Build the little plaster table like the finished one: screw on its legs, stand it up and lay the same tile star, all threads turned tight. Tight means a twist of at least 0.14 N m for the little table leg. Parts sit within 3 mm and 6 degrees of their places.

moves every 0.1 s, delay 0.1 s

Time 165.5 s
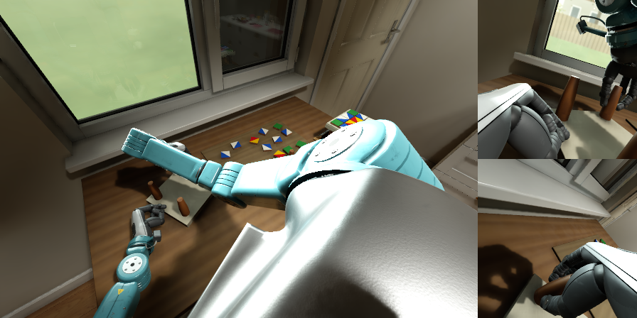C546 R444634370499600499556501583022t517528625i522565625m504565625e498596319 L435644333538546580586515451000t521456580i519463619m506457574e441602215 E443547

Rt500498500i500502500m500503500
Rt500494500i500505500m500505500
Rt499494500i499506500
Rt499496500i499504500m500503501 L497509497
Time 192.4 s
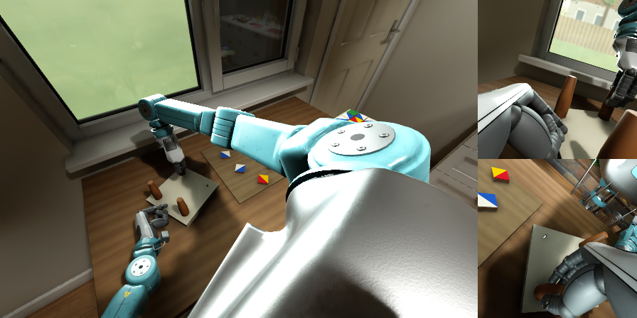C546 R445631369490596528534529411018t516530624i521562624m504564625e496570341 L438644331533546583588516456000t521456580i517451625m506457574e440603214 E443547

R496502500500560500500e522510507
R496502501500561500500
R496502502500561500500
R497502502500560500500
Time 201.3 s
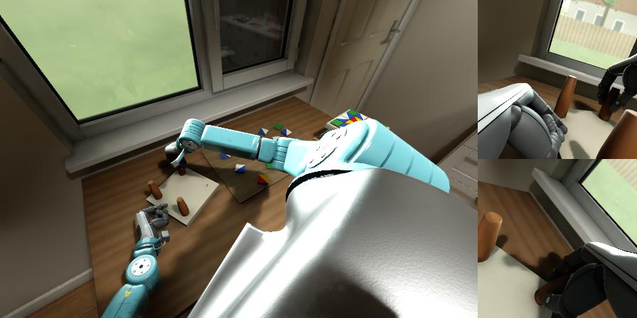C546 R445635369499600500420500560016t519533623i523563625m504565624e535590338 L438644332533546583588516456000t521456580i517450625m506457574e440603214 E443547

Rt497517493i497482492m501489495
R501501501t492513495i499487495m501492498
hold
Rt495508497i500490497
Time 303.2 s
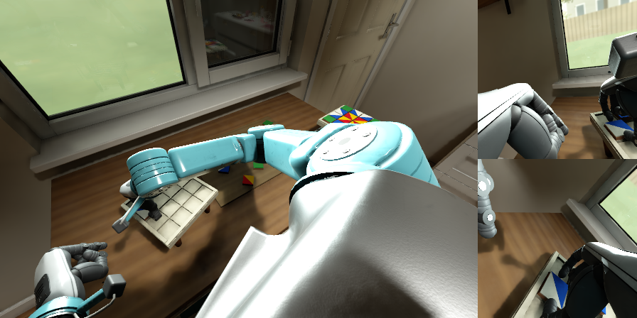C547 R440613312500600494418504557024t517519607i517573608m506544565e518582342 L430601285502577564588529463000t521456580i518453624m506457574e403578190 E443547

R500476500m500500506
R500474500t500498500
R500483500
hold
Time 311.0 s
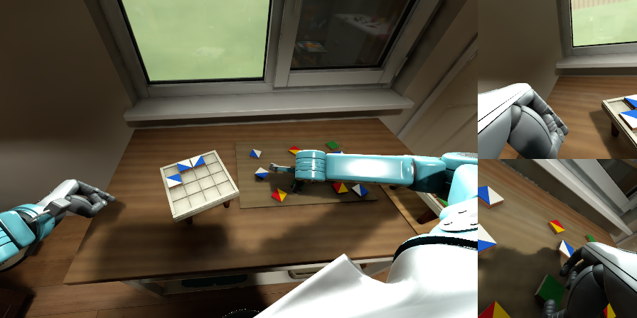C547 R552635346499600498551502586027t516518606i516576607m506543574e607570302 L422601311542583537561504421000t521456580i518453624m506457574e373554215 E472547

hold
Ri501495500
R500500500t501502500i501495500
Rt500497500i500500501
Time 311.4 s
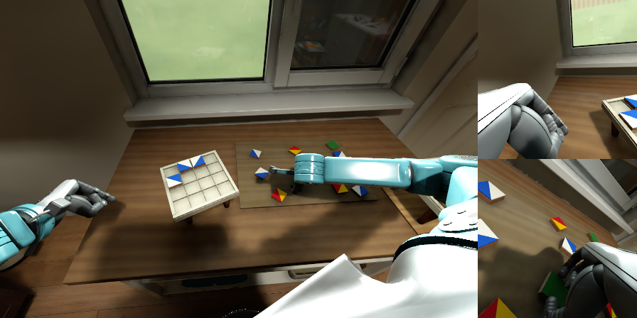C547 R552637346499600498551502586020t516522607i517571607m506543574e607571301 L422601311542583537561504421000t521456580i518453624m506457574e373554215 E472547

Rt500500499i500499499m500500499
Rt500502499i500497498m500500497
R499498500i500498499
R495487500500498500500t500504499i500496499m500500497
R487474500501495500500t500504499i501494499m500500497
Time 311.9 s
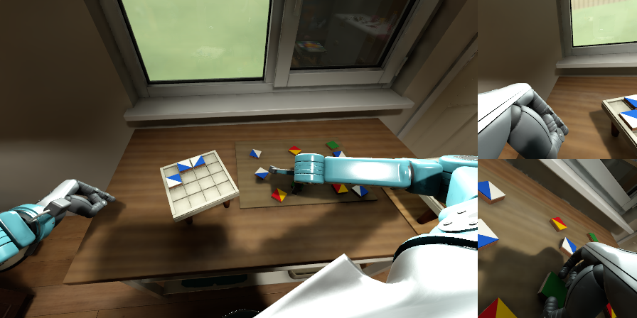C547 R552637346499600498551502586020t517521606i517570607m506543572e607571301 L422601311542583537561504421000t521456580i518453624m506457574e373554215 E472547

R473464499500491500500t500505498i501493498m500500497
R460460499500487500500m500500497
R451462498500485500500e471512521
R448466498500484500500m500500497e464513523
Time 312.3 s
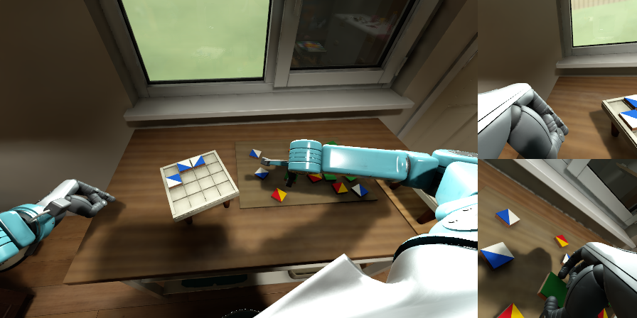C547 R541623346499600499540502592020t517522607i517570608m506543568e603572305 L422601311542583537561504421000t521456580i518453624m506457574e373554215 E472547

R445470498500484500500e457513523
R444473498500485500500m500500497e453511522
R442476497500485500500e450507521
R441479497500484500500
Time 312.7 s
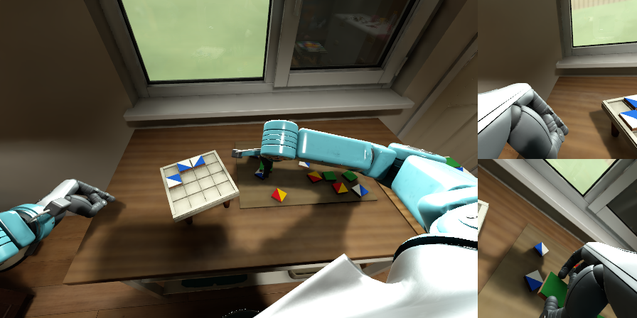C547 R519610346500600499519501598020t517522607i517570608m506543565e585577315 L422601311542583537561504421000t521456580i518453624m506457574e373554215 E472547

R440482498500484500500m500501499
R440486498500485500500
R439490497500485501500
R438493497500484501500
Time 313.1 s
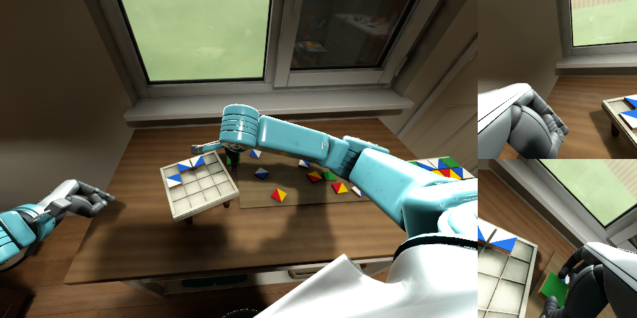C547 R493602345501600499496501600020t517522607i517570608m506544563e563578322 L422601311542583536561504421000t521456580i518453624m506457574e373554215 E472547

R438498497500484501500e455492504
R438503497500485501500
R441510498500485501500
R446515498500486501500
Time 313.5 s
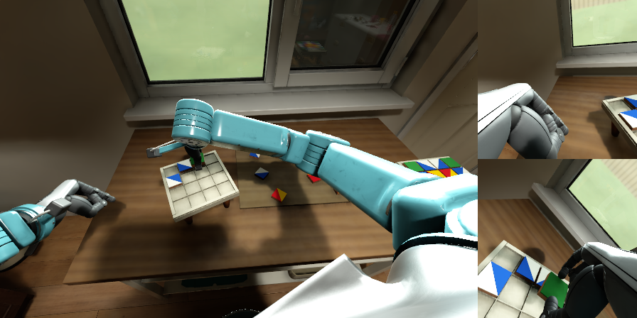C547 R467601343501600498474502596020t517522607i517570608m506544563e543575324 L422601311542583536561504421000t521456580i518453624m506457574e373554215 E472547

R459519499500489501500
R474518499500493501500
R488512500500496501500
hold
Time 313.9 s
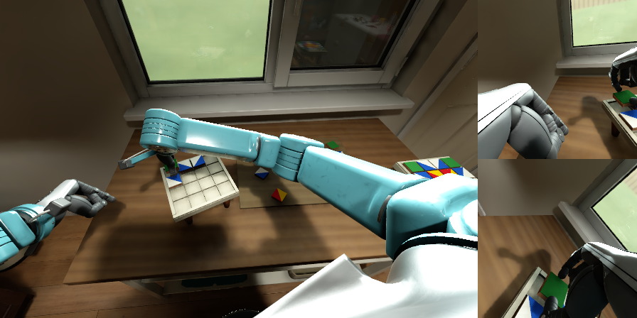C547 R449608343502600498458502591020t517522607i517570608m506544563e531575320 L422601311542583537561504421000t521456580i518453624m506457574e374554215 E472547

hold
hold
hold
R501502501500501504500
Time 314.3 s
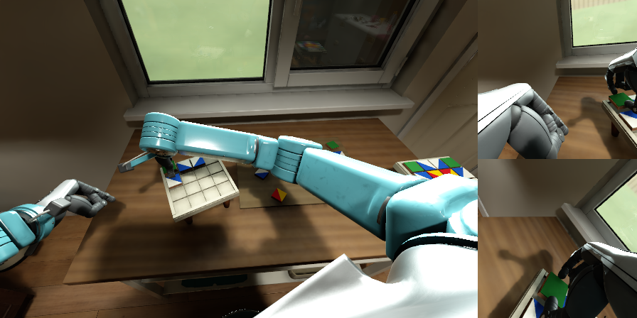C547 R448609343501600498457502590020t517522607i517570608m506544563e531576320 L422601311542583537561504421000t521456580i518453624m506457574e373554215 E472547

R501504502500500506500
R502506501500500505500
R501506500
R500506500
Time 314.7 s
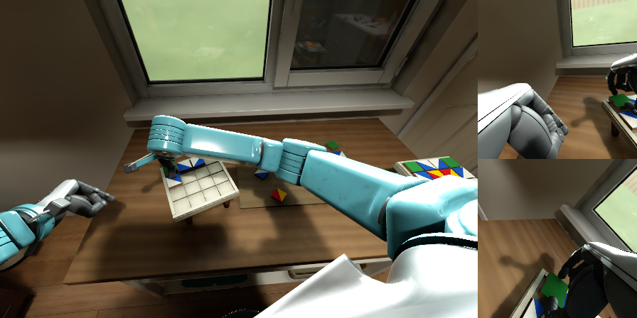C547 R449610343495600498457499590020t517522607i517570608m506544563e534578320 L422601311542583537561504421000t521456580i518453624m506457574e373554215 E472547

R500506500t499504499i501494498
Rt500501500i500498500
Rt500499500i500501500
Rt500498500i500502500
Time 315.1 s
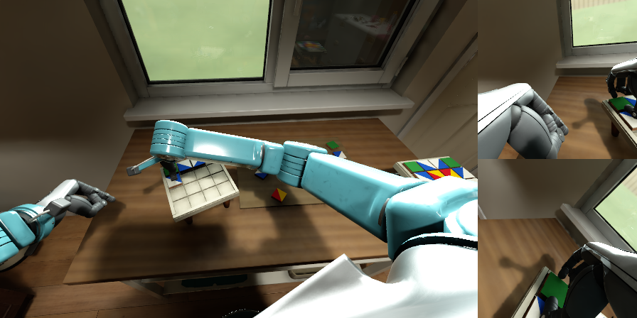C547 R449612343495600498457499590020t517522607i517570608m506544563e534579319 L422601311542583537561504421000t521456580i518453624m506457574e373554215 E472547

Rt500497500
Ri500502500
R500499500
R500492500
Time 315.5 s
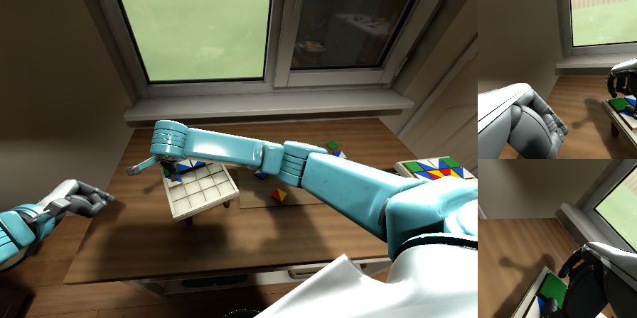C547 R449612343495600498457499590024t517520606i517573608m506544563e534579319 L422601311542583537561504421000t521456580i518453624m506457574e373554215 E472547

R502485502t499497500i499503500m500500501
R514486511t499498500m500499505e512491509
R529491522500500499500t500499500m500499507
R542494530m500499507
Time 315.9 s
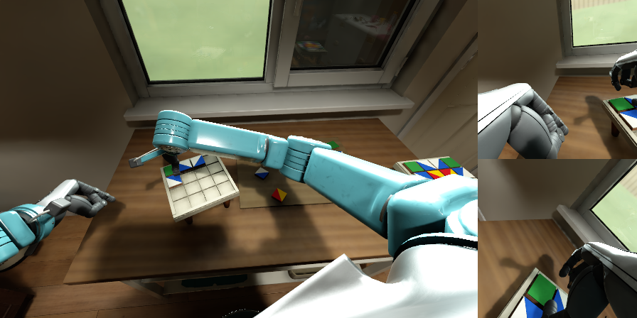C547 R453607346495600499457499590027t516517607i516575608m506543566e536577321 L422601311542583537561504421000t521456580i518453624m506457574e374554215 E472547

R550496534500501499500m500500506
R555498534
R556499532e551493503
R557501530e551491500
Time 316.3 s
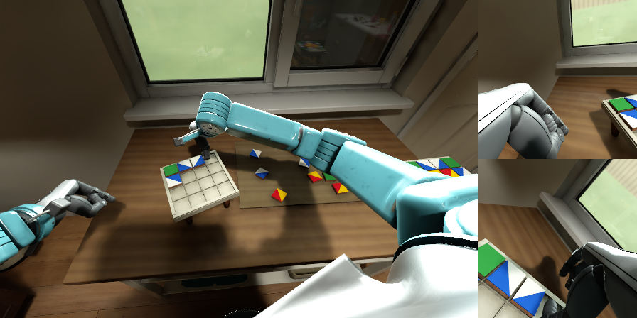C547 R474606360496600499458500591027t516517607i516576608m506543574e554575324 L422601311542583537561504421000t521456580i518453624m506457574e373554215 E472547

R558503529500501499500e549491496
R559505527e547491492
R559505526e546489490
R560506525500501499500
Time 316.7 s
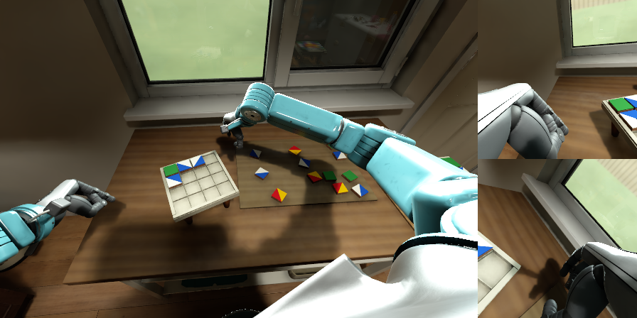C547 R498607372497600499459500591027t516517607i516576608m506543574e575572323 L422601311542583537561504421000t521456580i518453624m506457574e373554215 E472547

R560508524
R560509522
R560509521500501500500
R560510520500501499500
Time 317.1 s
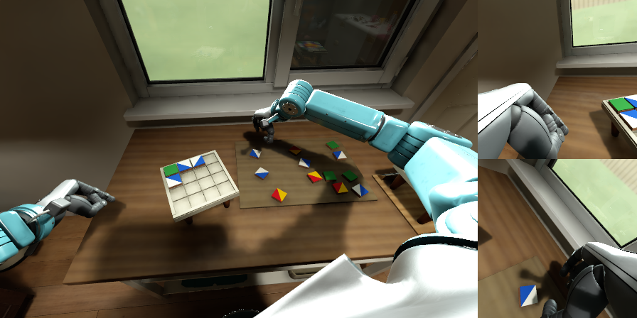C547 R524611381497600499459500591027t516517607i516576608m506543574e592566317 L422600311542583537561504421000t521456580i518453624m506457574e373554215 E472547

R560511519500501499500
R561513518
R562514517500501499500
R561515515
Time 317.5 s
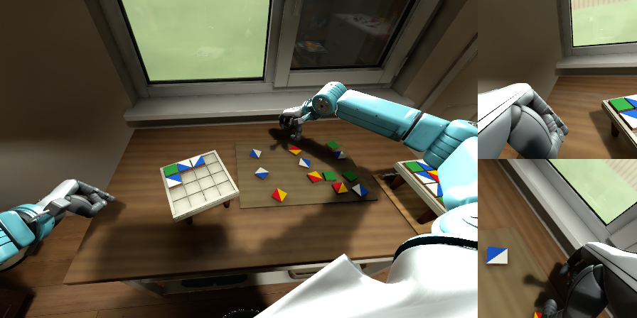C547 R550615389498600499460501592027t516517607i516576608m506543574e603561310 L422600311542583537561504421000t521456580i518453624m506457574e373554215 E472547

R561516513500501499500
R561518511
R561519510
R559521507500501499500
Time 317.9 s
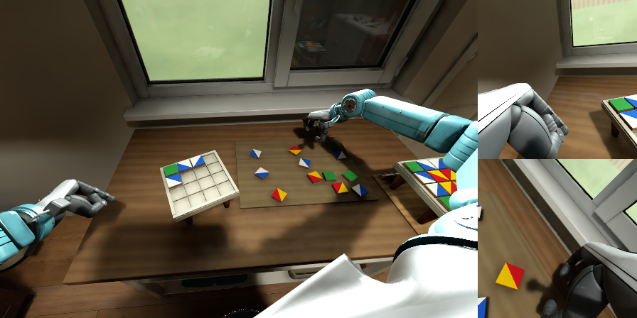C547 R576622394499600498462501592027t516517607i516576608m506543574e608558307 L422600311542583537561504421000t521456580i518453624m506457574e373554215 E472547

R555522504
R543522501
R530519501
R515512500
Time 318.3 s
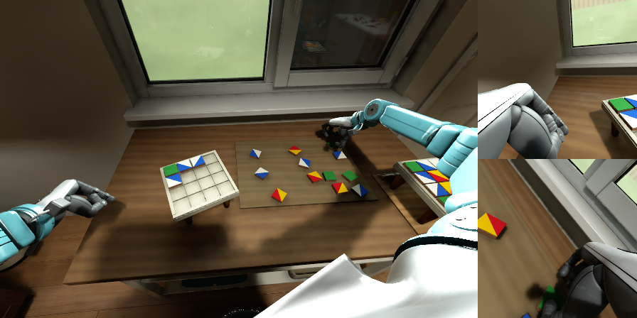C547 R596631395499600498463501593027t516517607i516576608m506543574e607561306 L422600311542583537561504421000t521456580i518453624m506457574e373554215 E472547

hold
hold
hold
hold
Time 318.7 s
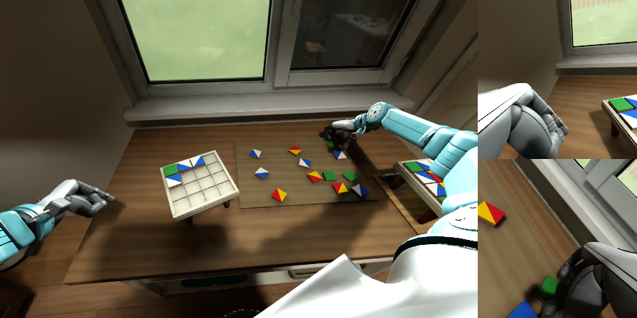C547 R599633395500600498462501593027t516517607i516576608m506543574e606564307 L422600311542583537561504421000t521456580i518453624m506457574e373554215 E472547

hold
R500507501500500499500
R500513501t500503500i500497500
R500511501t501506500i501495500
Ri501495500
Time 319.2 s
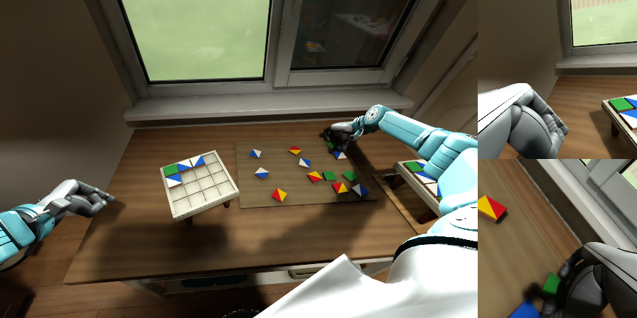C547 R599637395501600498462502593025t517519607i516574608m506543574e605565307 L422601311542583537561504421000t521456580i518453624m506457574e373554215 E472547

Rt500503500i501495500
Rt499498499i500499499
Rt499500499i500497498m500500499
R499498499t500501499m500500497e503494500
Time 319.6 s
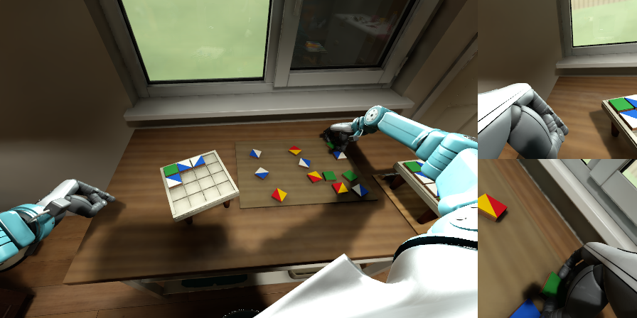C547 R599637396501600498462502593021t516521606i517570608m506543574e604566308 L422600311542583537561504421000t521456580i518453624m506457574e373554215 E472547

R493488498t500503499i500496499
R483476495501499499500t501504499m500500497
R467471489t500504499i501495499m500500497
R452472484500499500500t500504499i501493498m500500497
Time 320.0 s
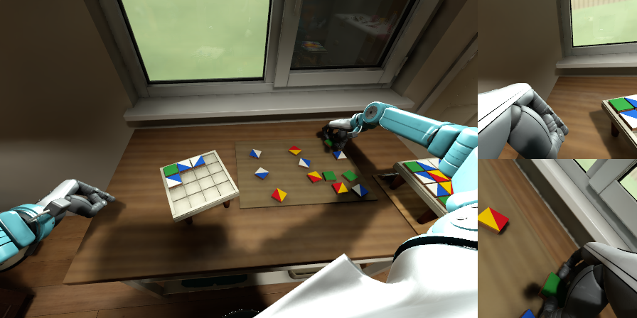C547 R594630394502600499462501592020t517522606i517570608m506543570e607561306 L422601311542583537561504421000t521456580i518453624m506457574e373554215 E472547

R444475481t500505499m500500497
R442477481m500500497
R441479481499499501500
R440480481t500506498m500500497
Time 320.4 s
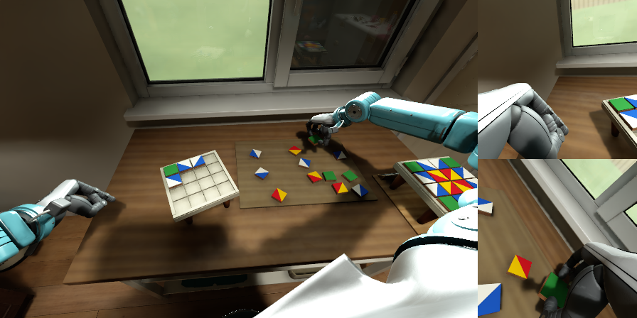C547 R571620387502600499461502592020t517522607i517570608m506543566e612553303 L422601311542583537561504421000t521456580i518453624m506457574e373554215 E472547

R440482480
R440484480500499501500
R440485481m500501499
R440486481
